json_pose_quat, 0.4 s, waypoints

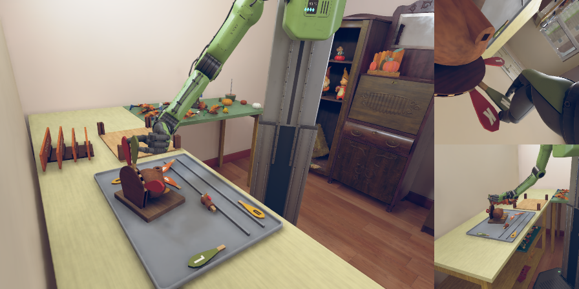R 460 -468 222, 86 -47 19, 50 85 -16, 23, tips 14 21 124, 14 73 126, 6 45 62, -10 43 56. Base. Camera 1057 -159 495, -92 -13 -37, -16 98 6
{"arm": {"position": [0.460, -0.468, 0.222], "rotation": [0.728, 0.107, 0.629, -0.252], "gripper": 0.023, "thumb": [0.014, 0.021, 0.124], "index": [0.014, 0.073, 0.126], "middle": [0.006, 0.045, 0.062], "ring": [-0.010, 0.043, 0.056]}, "base": [0.000, 0.000, 0.000]}

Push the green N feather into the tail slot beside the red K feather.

{"arm": {"position": [0.461, -0.466, 0.240], "rotation": [0.767, 0.089, 0.582, -0.256], "gripper": 0.013, "thumb": [0.015, 0.029, 0.124], "index": [0.015, 0.064, 0.126], "middle": [0.006, 0.043, 0.074], "ring": [-0.010, 0.040, 0.066]}}
